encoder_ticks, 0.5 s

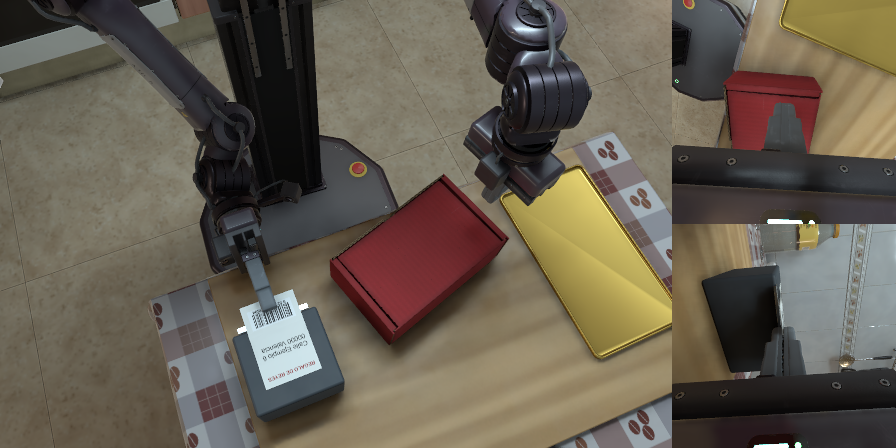R joints -15 5 -39 55 51 41 122, 388 -125 90, 100 5 0, 0 0 100, 0. L joints -18 -1 0 111 -12 -94 -58, 356 205 157, 0 0 -100, 94 35 0, 0. Torso joints 916. Base. Camera 625 -102 840, -39 12 -91, 31 95 0
1874,2103,1603,2674,2627,2516,3431,0,1843,2040,2044,3316,1916,984,1390,0,916,0,0,2048

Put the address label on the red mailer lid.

1837,2185,1522,2852,2648,2402,3381,0,1843,2040,2044,3316,1916,983,1390,0,916,0,0,2048
